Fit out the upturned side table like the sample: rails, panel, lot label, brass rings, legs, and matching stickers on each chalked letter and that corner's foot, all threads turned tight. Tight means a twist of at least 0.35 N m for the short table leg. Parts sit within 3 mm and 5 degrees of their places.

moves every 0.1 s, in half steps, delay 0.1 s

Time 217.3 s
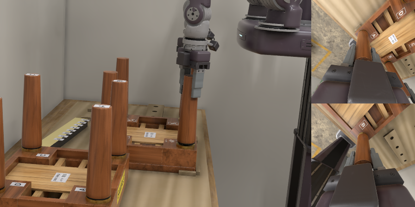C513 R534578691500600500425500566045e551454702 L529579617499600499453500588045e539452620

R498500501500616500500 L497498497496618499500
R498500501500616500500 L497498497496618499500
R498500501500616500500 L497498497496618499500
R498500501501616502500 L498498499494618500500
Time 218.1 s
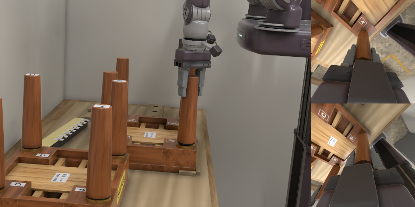C513 R534578691500600500572500569045e551454702 L529579617499600499592501539045e538452620

R499500502502616499500 L500498500498618501500
R499500504502616499500 L500498500498618501500
R499500504500616500500 L500498500499618502500
R501500504500616500500e505504503 L500498500499618502500
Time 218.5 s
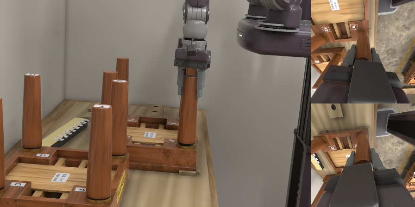C513 R534578690500600500600500493045e551454701 L528579617499600499591500458045e538452620

R501500504502610499500 L500498500500610500500
R501500504502570499500 L500498500500570500500
R501500504500528500500 L500498500500528500500
hold
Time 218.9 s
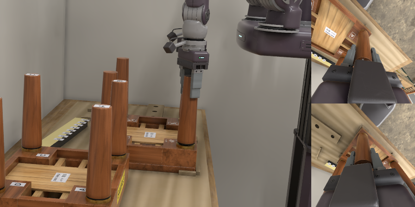C513 R533578691500600500571500430045e551454702 L528579617499600499541499409045e538452620

hold
R501498504500454500511 L501498502501454502511
R501498504500408500500 L501496502501408502500
R502498501500386500500 L501496502500386500500
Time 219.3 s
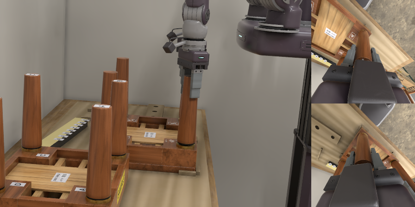C513 R533578691500600500577500436056e551454702 L528579617499600499549500413053e538452620

R504498501500384500500 L502498501500384500500
R502498501500384500500 L502498501500386500500
R502498501498386501500 L501498502501386502500
R502498501498384501500 L501498502500386500500
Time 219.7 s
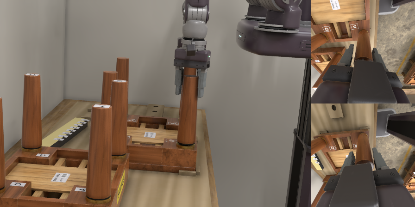C513 R533578691500600500599500514056e551454702 L528579617499600499597501477056e539452620

R502500501500386500500 L501498502500386500500
R502500501500384500500 L502498501500386500500
R502498501500384500500 L502500501501386502500
R503498503500384500500 L502500499502386501500
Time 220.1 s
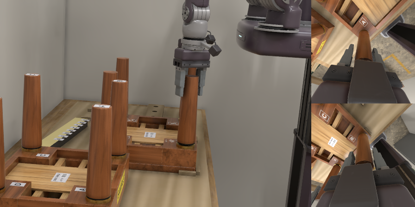C513 R533578691500600500556500583056e551454702 L528578617499600499582502557056e539452621

R502498501500386500500 L500498500502386501500
R502500501499386498500 L501498502500386500500
R502500501499386498500 L501498502500386500500
R503498503498384501500 L502498501502386501500
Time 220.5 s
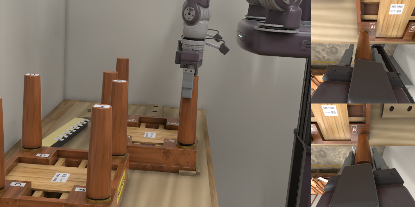C513 R533578691500600500477500597056e551454702 L528579617499600499513501599056e539452621

R503498503498384501500 L504498499502388501500
R502498501500384500500 L504498499501388502500
R502500499500386500500 L502498501501386502500
R502498501500386500500 L502498501502386501500
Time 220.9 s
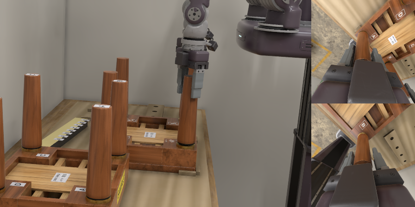C513 R533578691500600500412500548056e551454702 L528579617499600499436500576056e540452621

R503498503500384500500 L502500499502386501500
R501498502500384500500 L502500499502386501500
R502500501498384501500 L502498501501386502500
R502500501498384501500 L502498501500386500500
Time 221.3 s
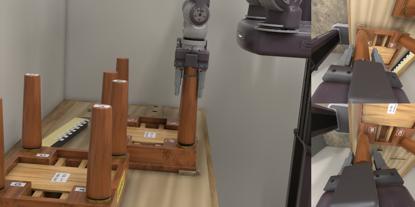C513 R533578691500600500405500468056e551454702 L528579617499600500400499504056e541452621

R502498501498386501500 L502498501500386500500
R501498502500386500500 L502500501502386501500
R502498501500384500500 L501498502503386503500
R502498501500384500500 L501498502501386502500
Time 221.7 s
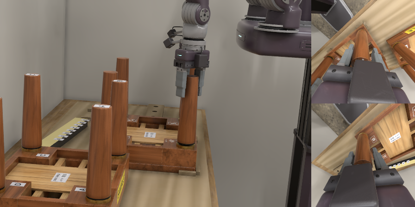C513 R533578691500600500460500408056e551454702 L528579617499600500430499428056e539452620

R502498501498400501474 L501498502501402502474e494498500
R501500502498478501500 L501500502500478500500e499500498
R501500502500562500500 L500498500498562501500e506500498
R501502502500606500500 L497498495496608501500e499500498
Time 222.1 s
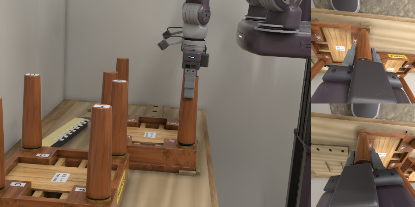C513 R533578691500600500517500401045e551454701 L529579618499600500480500402045e539452620

R502502501500616500500 L497498495496618501500e501498498
R502502501502618499500 L497498495496618501500e508500500
R502502501502620499500 L496498493496620501500e496500499
R501502502502620499500e502502501 L494498493496618501500e495498497
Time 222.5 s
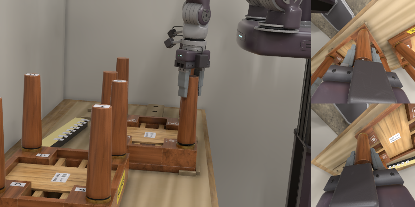C513 R533578691500600500443500418045e551454701 L529579618499600501417500444045e539453620

R501502502502618499500 L494498493497618503500e498498499
R500502500502618499500 L494498493497618503500
R500500500502618499500 L495498495497620503500
R500502500502616499500 L493498496497618503500
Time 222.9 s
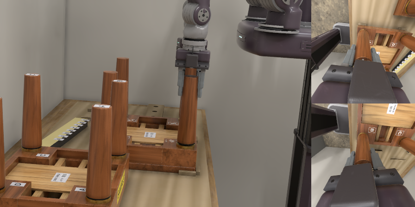C513 R534578691500600500401500488045e551454702 L529579618500600500403500524045e540453621

R500502500500616500500 L493498496499618502500
R500502500500616500500 L493498496499618502500
R500502500500616500500 L493498498498618501500
R500502500500616500500 L493498498499620502500
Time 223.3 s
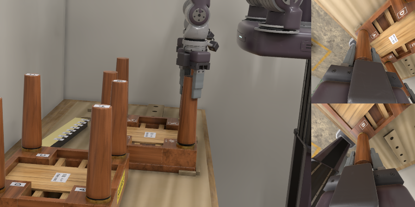C513 R534578691500600500424500565045e551454701 L529579618500600500452500588045e538452620

R498500501500616500500 L494498500499620502500
R498500501500618500500 L494498500499620502500
R498502501500616500500 L494498500499618502500
R498502501501616502500 L494498502496618501500
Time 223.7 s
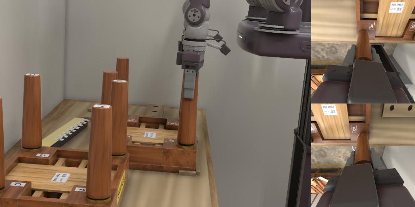C513 R534578691500600500498500600045e551454701 L529579617500600500533500594045e538453620

R499500502501616502500 L496498501497618503500
R499500502501616502500 L497498503499620502500
R499500502500616500500 L497498503499620502500
R499500502500616500500 L499498502498620501500
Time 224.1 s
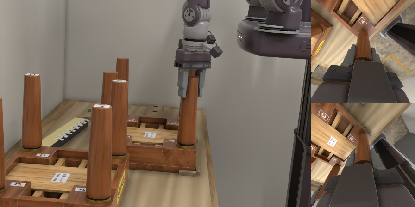C513 R534578691500600500573500569045e550454701 L529579617500600500592500539045e538453620

R499500502500616500500 L499498502499618502500
R501500502500616500500 L499498504499618502500
R501500502502616499500e502504499 L501498504500618500500
R501500502502616499500 L503498503500616500500
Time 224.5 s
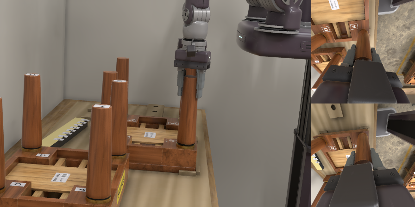C513 R534578691500600500600500492045e550454701 L529579617500600499590500457045e538453620

R501500502500608500500 L503498503500608500500
R501500502500570500500 L502498501500570500500
hold
L502498501500504500500
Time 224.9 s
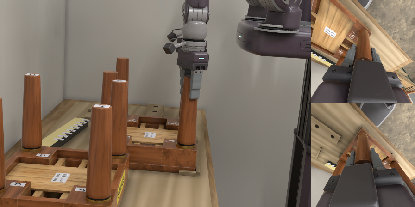C513 R533578691501600500571500430045e551454701 L528579617499600499541499409045e538453620

R501500502499500502500
hold
hold
hold
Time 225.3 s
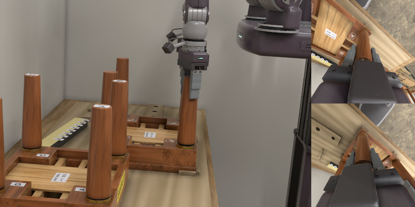C513 R533578691500600500569500428045e551454702 L528579617499600499539499408045e538453620

hold
R501500502500454500511 L502496501500454500511
R501500502500408500500 L502496501500408500500
R502500501500386500500 L502496501500386500500
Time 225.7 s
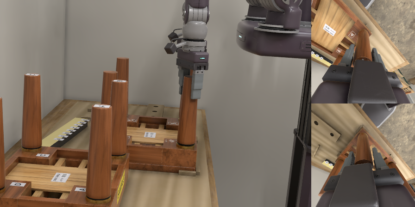C513 R533578691500600500583500444056e551454701 L528579617499600499558499418056e538453620

R502498501500384500500 L501498502501386502500
R503498503498384501500 L502498501501386502500
R503498503498384501500 L502498501500386500500
R502498501500386500500 L501498502500386500500
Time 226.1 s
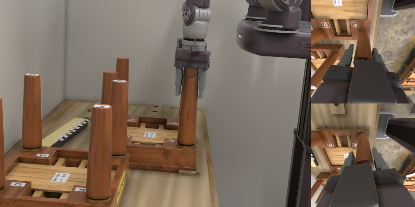C513 R533578691500600500597500524056e551454701 L528579617499600499599501488056e539452620

R502498501500386500500 L500500500500386500500
R502500501500386500500 L500500500500386500500
R502500501500384500500 L502498499501386502500
R502498501499384498500 L502498501501386502500
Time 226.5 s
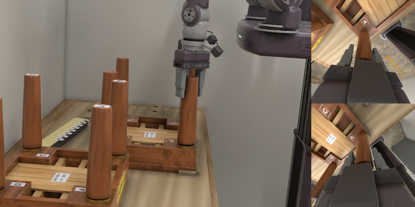C513 R533578691500600500548500588056e551454701 L528579617500600499576501565056e539453620

R505498503499386498500 L502498501501386502500
R503500503500386500500 L502498501500386500500
R502500501500384500500 L502498499500386500500
R502498501500384500500 L502498499501386502500
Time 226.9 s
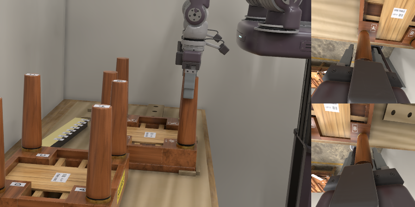C513 R533578691500600500467500594056e550454701 L528579617500600498502502600056e540453621

R502498501498384501500 L504498501501386502500
R502498501498386501500 L504498501501386502500
R502498501500386500500 L503500503502386501500
R502498501500384500500 L502500501502386501500
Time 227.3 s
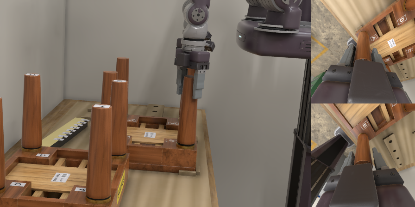C513 R533578691500600500408500539056e550454701 L528579617500600498428501569056e544453622

R501500502500384500500 L502500501501386502500
R501500502500386500500 L502498501501388502500
R502498501500384500500 L502498501501386502500
R502498501498384501500 L502498501501386502500
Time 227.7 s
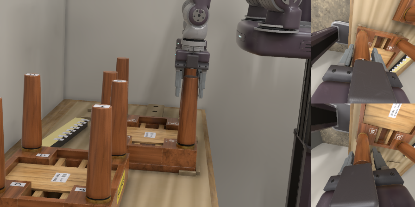C513 R533578691500600500409500458056e550454701 L528579617500600499400499494056e546454622

R503498503498384501500 L502498501501384502500
R503498503500386500500 L503498503501384502500
R502498501500386500500 L502498501501386502500
R502500501500386500500 L501498502501386504500
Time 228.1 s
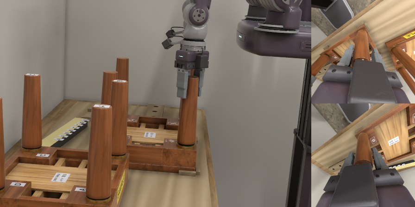C513 R533578691500600500470500405056e550454701 L528579617500600498438499422056e548455623

R502500501498400501474 L502498501501400502474
R502500501498476501500 L502498501500476500500
R502500501500562500500 L502498501500562500500
R502500501500608500500 L497498495498608501500
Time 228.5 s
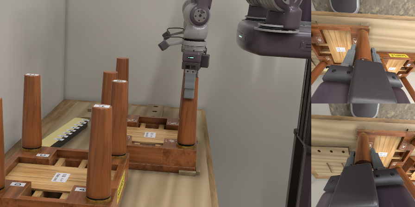C513 R533578691500600500511500401045e550454701 L529579618500600499474499403045e549455624

R502500501500618500500 L497498495498618501500
R502500501502618499500 L497498495498618501500
R502500501502616499500 L497498495498618501500
R502500499502616499500 L497498495498620501500
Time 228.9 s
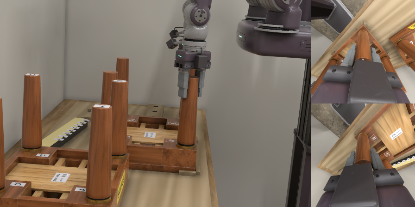C513 R533578691500600500433500426045e550454701 L529579618500600499412500453045e547455623

R502500499502614499500 L497498495498618501500
R502500499500614500500 L497498495498618499500e493498498
R502500499500616500500 L497498497498618499500
R500500500500616500500 L497498497498618499500
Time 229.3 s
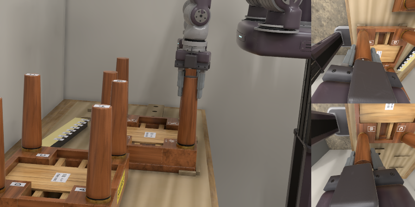C513 R534578691500600500400500499045e550454701 L529579618499600499406500534045e544454622

R500500500500616500500 L497498497498618499500
R500500500500616500500 L497498497498618499500
R500500500500616500500 L497498497497618497500
R498500501500616500500e502504501 L497498497498618499500
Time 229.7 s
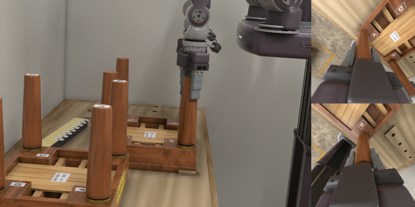C513 R534578691500600500432500573045e550454701 L529580618499600500462500592045e540453620

R498500501500616500500 L497498497496618499500
R498500501500616500500 L497498497496618499500
R498500501501616502500 L498498499496618499500
R498500501501616502500 L498498499496620499500
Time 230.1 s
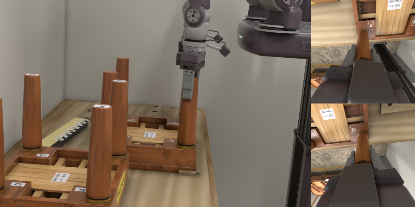C513 R534579691501600500509500600045e550455701 L529580617499600500543500590045e539453620

R499500502501616502500 L499498498496618501500
R499500502501616502500 L499498498496618501500
R499500502501616502500 L499498498496618501500
R499500502500616500500 L499498498498618501500
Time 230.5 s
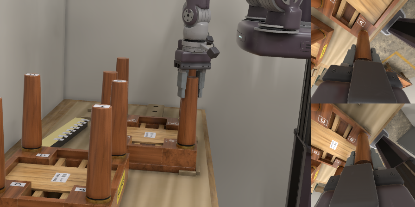C513 R534579690500600500579500561045e550455701 L529580617500600500596500529045e538453620

R499500504500616500500 L500498500498618501500
R499500504502616499500e502502501 L500498500498620501500
R499500504502616499500 L500498500498620501500
R501500504502616499500 L500498500498618501500
